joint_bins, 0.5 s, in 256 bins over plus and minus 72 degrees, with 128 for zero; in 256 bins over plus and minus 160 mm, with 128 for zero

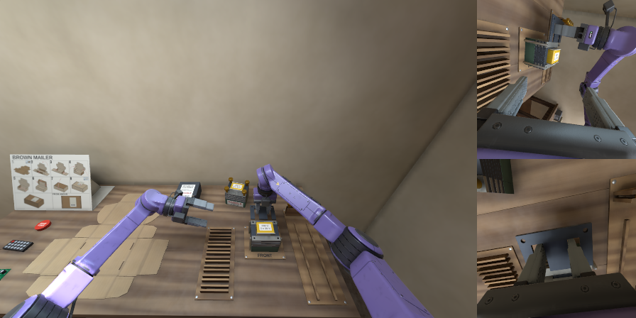R joints 60 27 126 69 16 120 0, 613 -205 945, 1 0 -100, -17 -99 0, 38. L joints 53 33 126 75 100 85 -13, 552 40 1037, -16 -93 -34, -6 -34 94, 94. Torso joints 829. Base. Camera 139 -14 1564, 82 -13 -56, -16 -99 0

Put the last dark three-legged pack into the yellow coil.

125 131 128 136 128 129 131 1 128 128 128 128 128 128 128 255 128 128 128 128
